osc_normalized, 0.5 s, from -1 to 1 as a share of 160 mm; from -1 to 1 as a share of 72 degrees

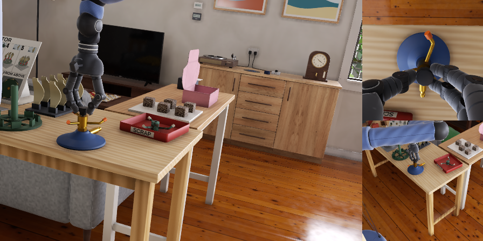R 420 -666 122, 1 0 -100, 89 46 1, 20, tips 0 -21 176, 15 22 178, -15 21 178. Base. Camera -625 -103 431, 70 -67 -26, -66 -74 12

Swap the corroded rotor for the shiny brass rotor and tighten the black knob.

[0.003, 0.019, 0.000, 0.006, 0.004, -0.709, 0.93, 0.000, -0.015, 0.006, 0.000, 0.000, 0.000, 0.000, 0.000, 0.000, 0.000, 0.000, 0.000]
